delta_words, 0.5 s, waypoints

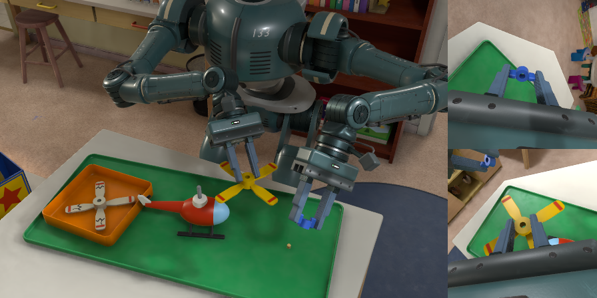R 30 670 731, 24 62 -74, -95 0 -31, 27. L 132 657 594, -38 71 -60, -83 -54 -11, 42. Base. Camera 848, -2 64 77, 100 3 0

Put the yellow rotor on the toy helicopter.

R left 99 down 17 away 55 cw 3 close 3 L right 0 close 3 B500500500
